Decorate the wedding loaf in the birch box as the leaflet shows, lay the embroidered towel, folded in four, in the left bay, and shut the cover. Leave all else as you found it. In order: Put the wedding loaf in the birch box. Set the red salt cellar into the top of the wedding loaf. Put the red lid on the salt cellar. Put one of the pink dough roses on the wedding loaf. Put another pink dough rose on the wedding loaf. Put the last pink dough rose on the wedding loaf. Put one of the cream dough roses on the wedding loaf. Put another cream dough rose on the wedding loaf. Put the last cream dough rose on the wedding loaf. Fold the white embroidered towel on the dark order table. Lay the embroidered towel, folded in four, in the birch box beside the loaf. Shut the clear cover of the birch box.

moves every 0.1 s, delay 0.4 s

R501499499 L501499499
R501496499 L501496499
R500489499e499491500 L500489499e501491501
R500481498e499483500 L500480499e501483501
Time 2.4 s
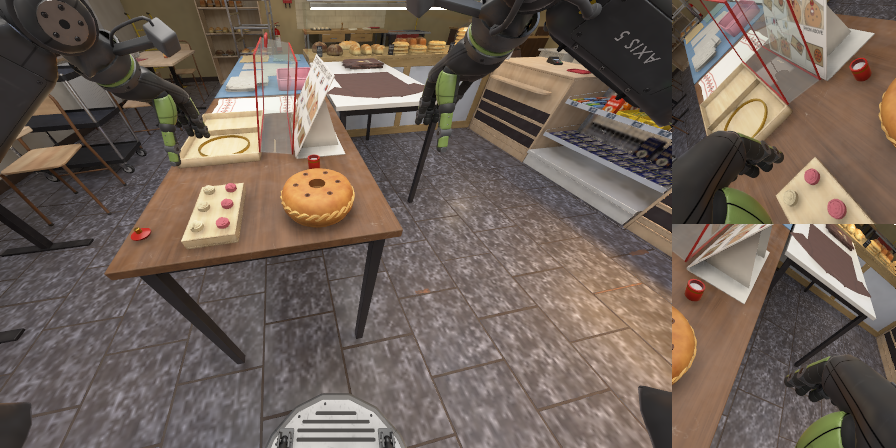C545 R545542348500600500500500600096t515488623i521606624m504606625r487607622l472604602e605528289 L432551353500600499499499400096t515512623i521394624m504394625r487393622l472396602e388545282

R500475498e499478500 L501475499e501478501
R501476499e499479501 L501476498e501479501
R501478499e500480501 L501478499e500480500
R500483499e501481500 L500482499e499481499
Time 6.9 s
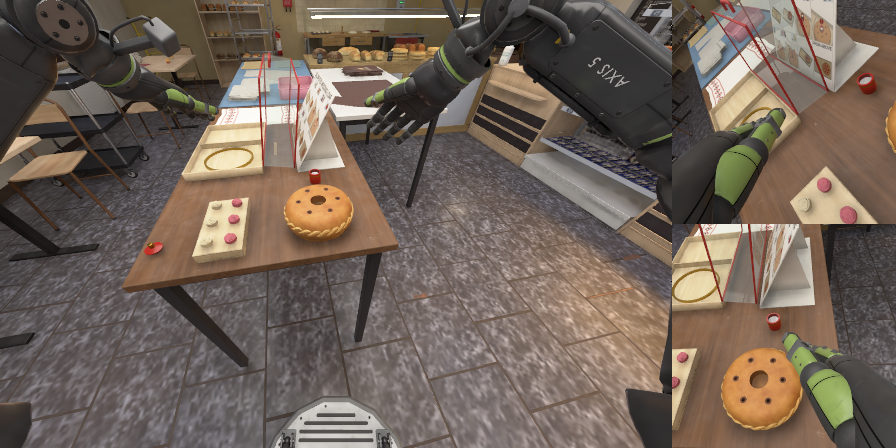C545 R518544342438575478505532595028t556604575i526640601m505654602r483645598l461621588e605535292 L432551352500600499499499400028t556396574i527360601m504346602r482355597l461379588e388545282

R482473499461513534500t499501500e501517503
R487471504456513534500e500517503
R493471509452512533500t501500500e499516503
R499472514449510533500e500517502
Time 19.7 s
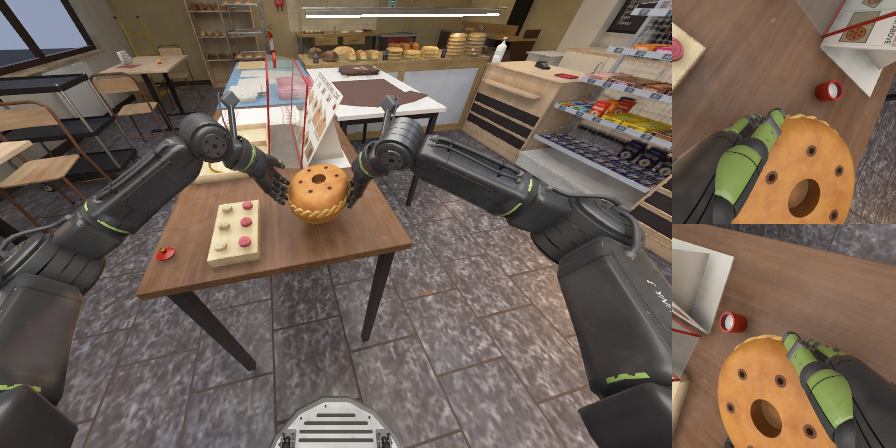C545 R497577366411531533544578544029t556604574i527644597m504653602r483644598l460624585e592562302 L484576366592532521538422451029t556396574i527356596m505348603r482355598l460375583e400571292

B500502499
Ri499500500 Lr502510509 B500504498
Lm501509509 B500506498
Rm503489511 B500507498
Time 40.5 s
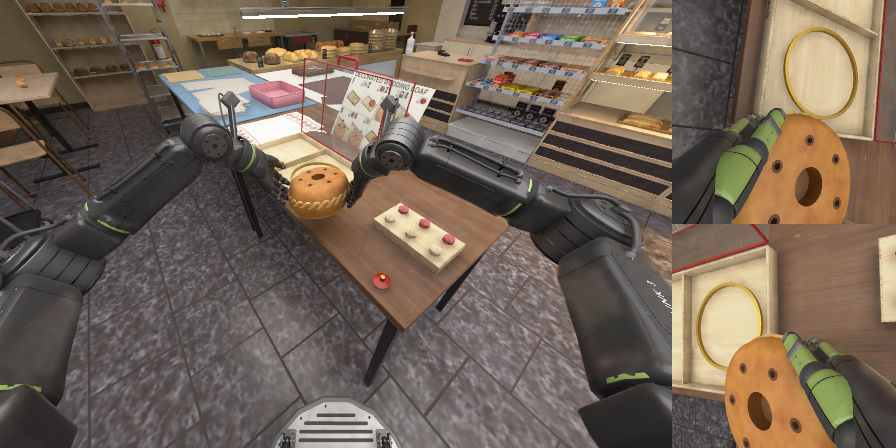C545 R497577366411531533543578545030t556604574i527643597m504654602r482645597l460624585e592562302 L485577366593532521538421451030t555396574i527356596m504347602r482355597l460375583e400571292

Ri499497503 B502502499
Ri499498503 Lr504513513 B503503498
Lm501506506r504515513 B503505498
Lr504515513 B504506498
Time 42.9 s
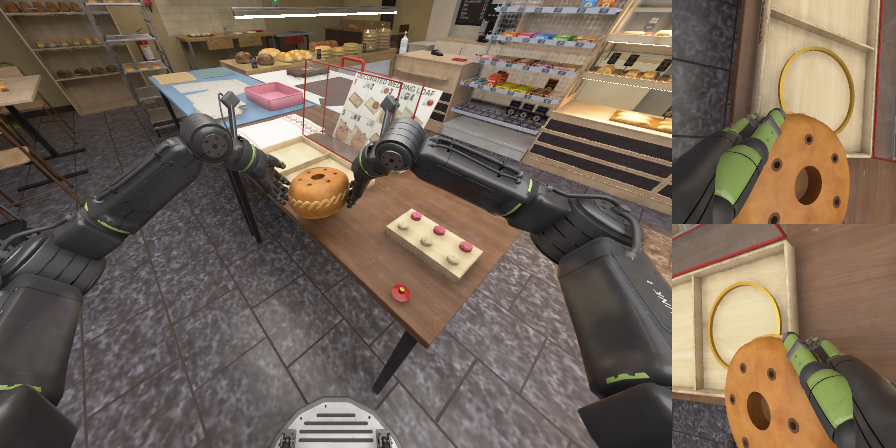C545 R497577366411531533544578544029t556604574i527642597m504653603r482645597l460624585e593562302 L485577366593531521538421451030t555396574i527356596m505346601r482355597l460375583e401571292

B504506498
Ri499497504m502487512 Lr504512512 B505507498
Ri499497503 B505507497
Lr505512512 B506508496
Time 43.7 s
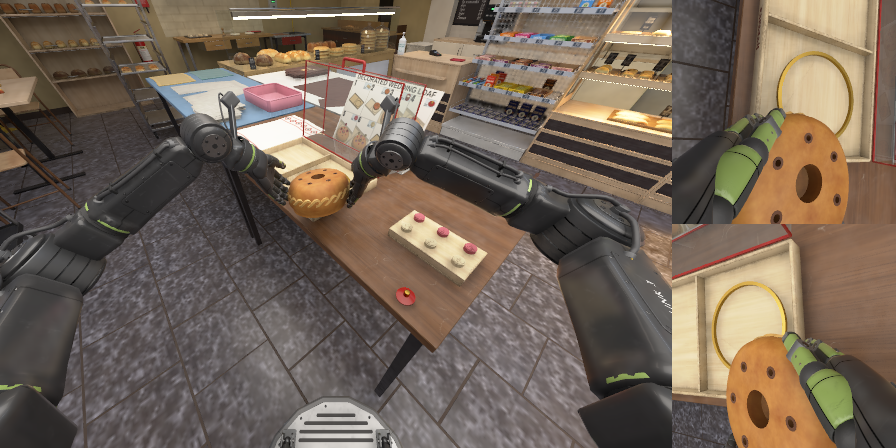C545 R497577366411531533543578544029t556604574i527643597m504653602r482645597l460624585e592562302 L485576366593532521538421451030t555396574i527356596m504346601r482355597l460375583e400571292

B506508496
B506507497
Ri499497503 B505507497
Lr505511511 B504506498
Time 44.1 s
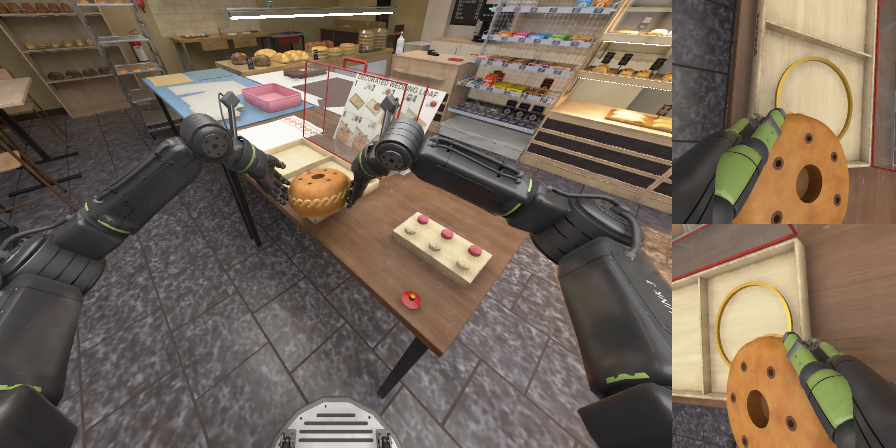C545 R497577366411531533543578544029t556604574i527643597m504653602r482645597l460624585e592562302 L485577366593532521538421451030t555396574i527356596m504346602r482355597l460375583e400571292

B503505498
Lm501506506 B503504499
B502503499
Rm502487513 Lr504511510
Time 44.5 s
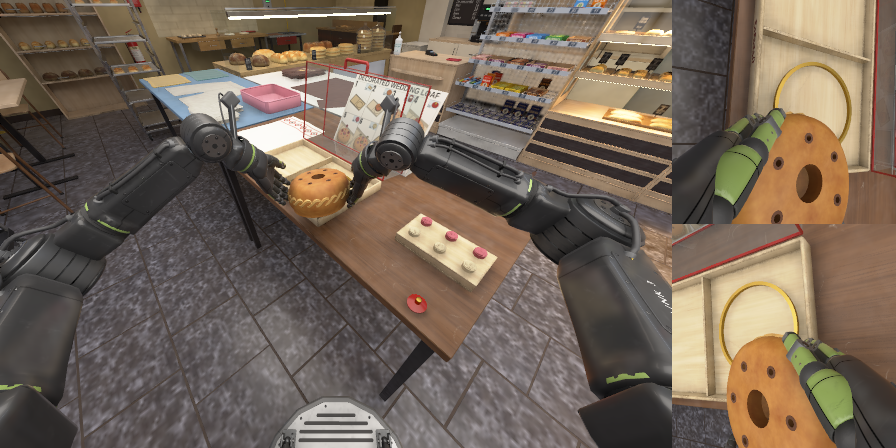C545 R497577366411531533543578544029t556604574i527643597m504653602r482645597l460624585e592562302 L485577366593532521538421451030t555396574i527356596m504346602r482355597l460375583e400571292

Lm500507506 B501501499
hold
Lr504512511 B501502499
Lm500506506 B502503499
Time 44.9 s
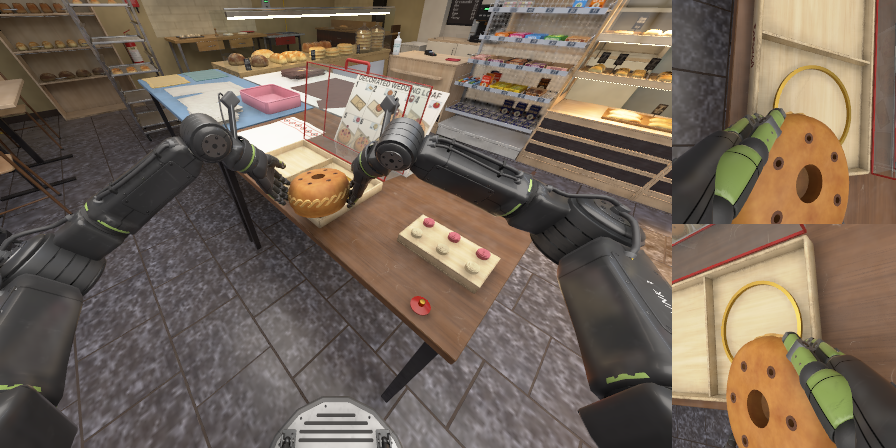C545 R497577366411531533543578545029t556604574i527643597m504653602r482645597l460624585e592562302 L485576366593532521538421451030t555396574i527356596m505346602r483355597l460375583e400571292

Lm500505506 B503504498
Rm502486513 B504505498
B505506498
Lm501507508 B505507497
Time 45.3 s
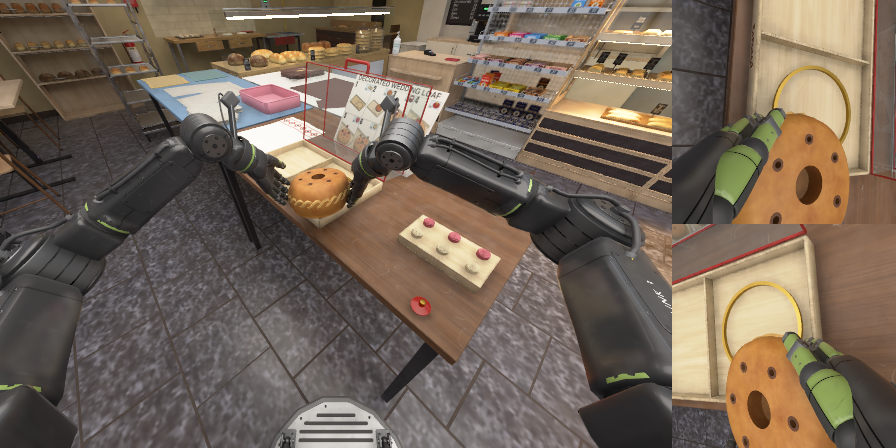C545 R497577366411531533543578545030t556604574i527644597m504654602r482645597l460624585e592562302 L485576366593532521538421451029t555396574i527356596m504347602r482355597l460375583e400571292

Ri498497504 Lm501507507 B505508497
B506508497
Lr505512511 B507508497
B506508496
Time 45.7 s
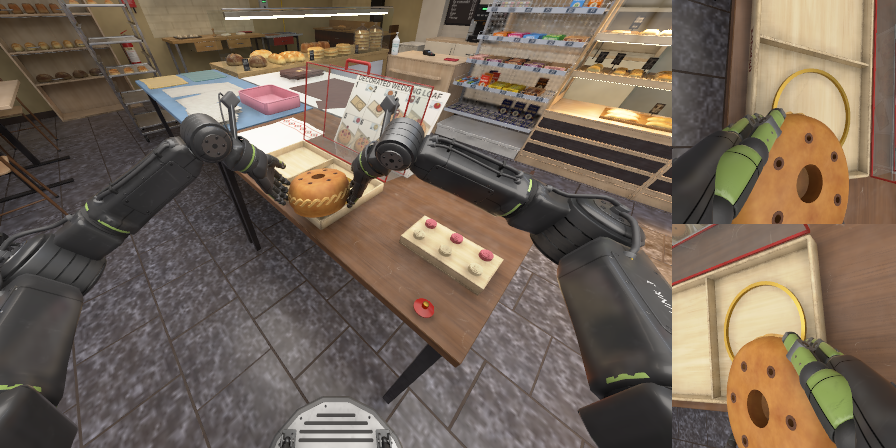C545 R497577366411531533543578545030t556604574i527643597m504653602r482645597l460624585e592562302 L485576366593532521538421451030t555396574i527356596m504347602r482355597l460375583e400571292

Lm501507507r505512512 B506509496
Rm502486513 B506509497
Lm500507508 B506508497
Ri499496504 Lr504511511 B505507497
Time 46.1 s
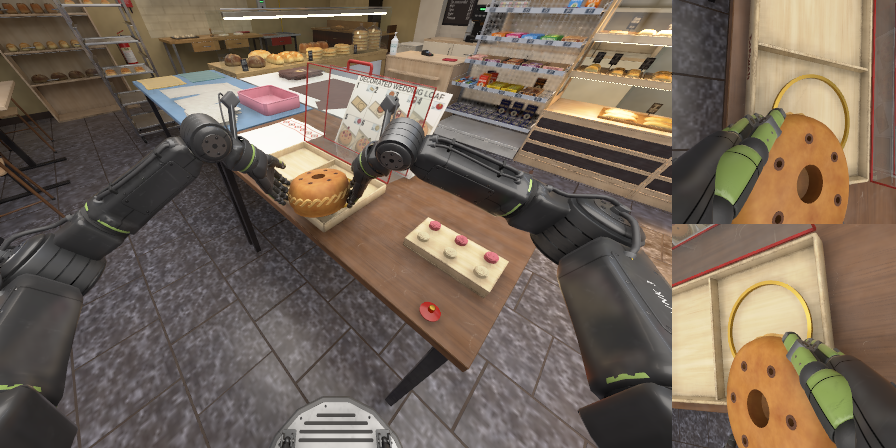C545 R497577366411531533543578545030t556604574i527644597m504654602r482645597l460624585e592562302 L485576366593532521538421451029t555396574i527356596m504347602r482356598l460375583e400571292

Lm500506507 B505507497
B505506497
Ri499497503 Lr504511510 B504505498
Ri499497502 Lm500506506 B503504499
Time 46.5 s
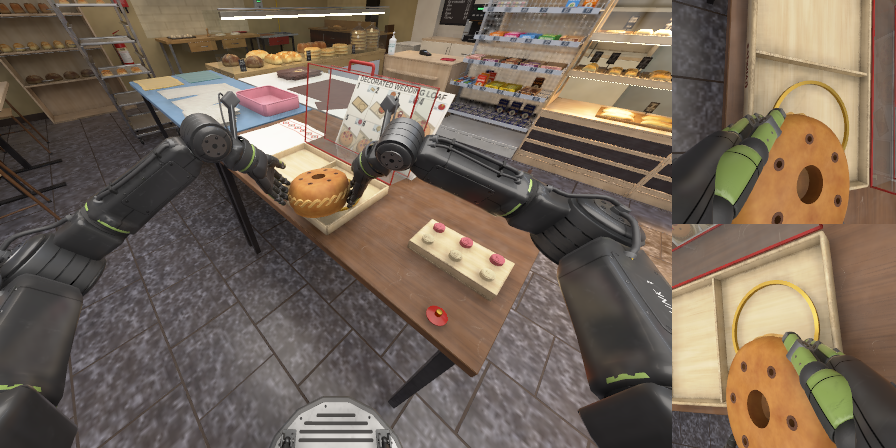C545 R497577366411531533544578544030t556604574i527644597m504653602r482645597l460624585e593562302 L485577366593532521538421451029t555396574i527356596m505347602r483355598l460375583e400571292

B502503499
hold
Ri498496504 B500501499
Ri499497504 B501501499
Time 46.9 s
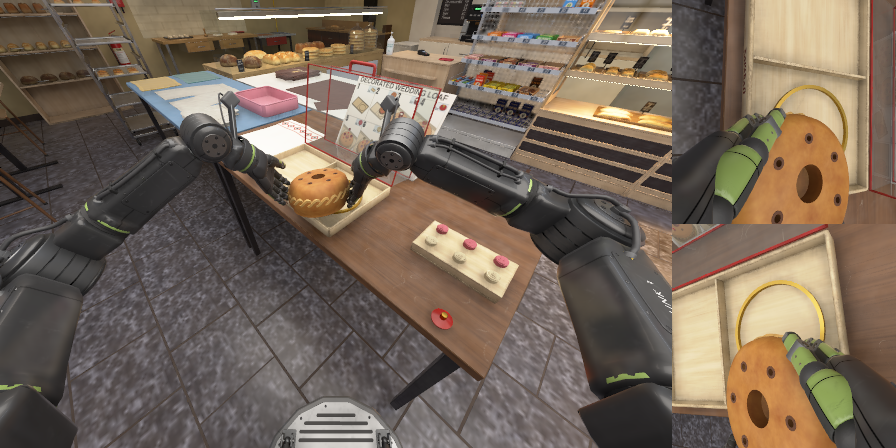C545 R497577366411531533544578544029t556604574i527643597m504653602r482645597l460624585e592562302 L485577366593532521538421451030t555396574i527356596m504347602r482355598l460375583e400571292

B502503499
Ri499497504 B503505499
Rm503487513 B505506498
B506507497
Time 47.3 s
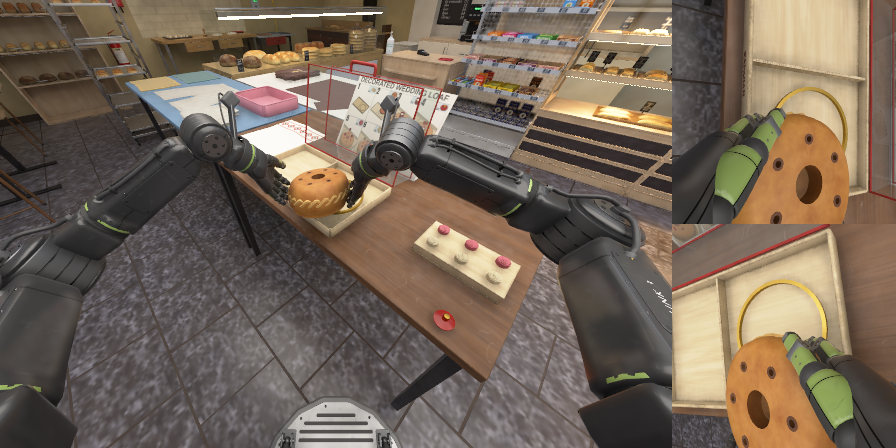C545 R497577366411531533543578544029t556604574i527643596m504653602r482645597l460624585e592562302 L485576366593532521538421451030t555396574i527356596m504347602r482355597l460375583e400571292

Ri499498503 B506508497
Lm501506506 B505508497
Rm502487513 B505507497
Ri498498503m502487513 B504506497
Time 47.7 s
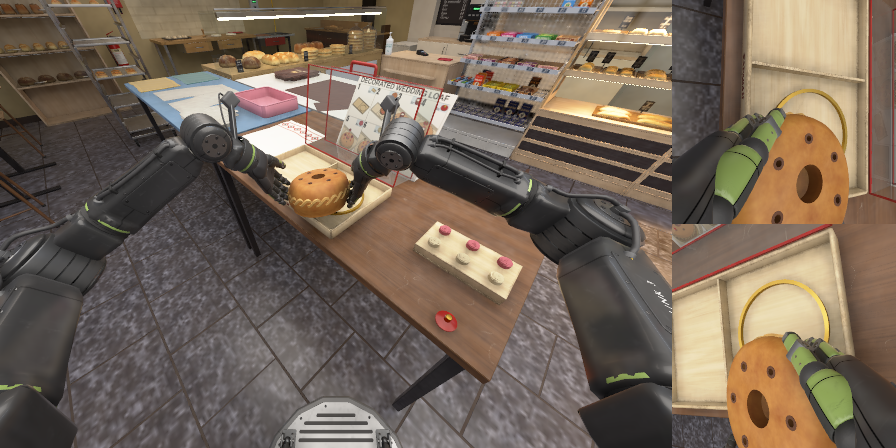C545 R497577366411531533543578544029t556604574i527643597m504653602r482645597l460624585e592562302 L485576366593532521538421451030t555396574i527356596m504347602r482355597l460375583e400571293

Ri498498502 B503504498
Rm502486513 B502502499
Ri498497503m502486513
Rm502487512
